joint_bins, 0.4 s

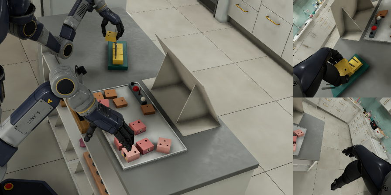R joints 71 90 -47 96 80 -98 20, 468 -362 361, 0 0 -100, 100 0 0, 96, tips 15 -12 123, 21 106 124, 4 106 125, -13 107 122, -28 104 102. L joints 58 50 2 77 35 -109 -52, 418 556 161, -1 -1 -100, -99 16 0, 47, tips 15 -17 124, 21 -79 125, 4 -79 125, -13 -78 122, -28 -75 109. Torso joints 612. Base. Camera 505 -1142 1151, 6 78 -63, 100 0 9

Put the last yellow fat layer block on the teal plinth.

128 128 128 128 128 128 128 255 128 128 128 128 128 128 128 128 128 128 128 128 128 128 128 137 171 130 45 113 171 121 85 128 129 128 128 128 128 128 128 128 128 128 128 128 128 128 128 128 128 128
